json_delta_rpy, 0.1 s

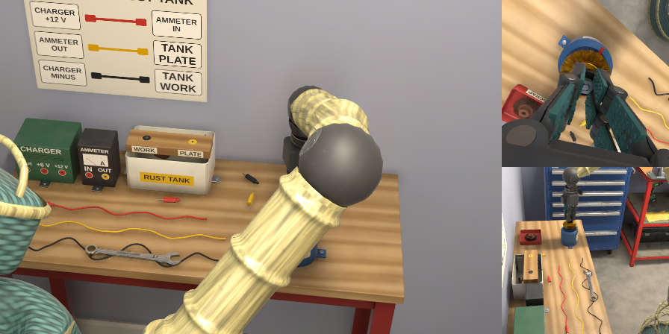R 683 -389 947, 1 1 -100, -45 89 0, 13. Camera -654 -541 2111, 76 15 -63, 22 -98 3

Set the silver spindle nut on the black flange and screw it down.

{"arm": {"grip": 0.00}}
